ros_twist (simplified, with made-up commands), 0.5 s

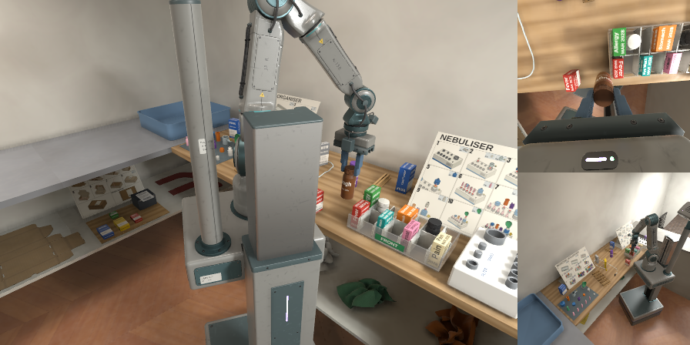R 83 -305 1005, 0 -1 -100, -87 -50 0, 35. Base. Camera -677 177 1450, 86 -21 -46, -25 -97 -2

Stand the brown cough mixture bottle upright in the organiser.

twist: {linear: {x: -0.121, y: -0.107, z: -0.005}, angular: {x: 0.00, y: 0.00, z: 0.00}}
gripper: {position: 0.029}
cmd_vel: {linear: {x: 0.000, y: 0.000}, angular: {z: 0.000}}
